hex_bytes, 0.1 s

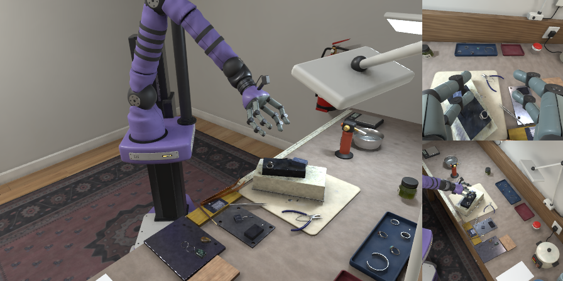R 173 415 861, 44 56 -70, -79 -13 -60, 62, tips 18 -39 147, 18 39 146, -18 39 146, -18 -39 146. Camera 679, -2 47 88, 100 5 0

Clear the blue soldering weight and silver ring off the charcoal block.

7F07178A18CB7C07C1813800800800800800800800800800800800800
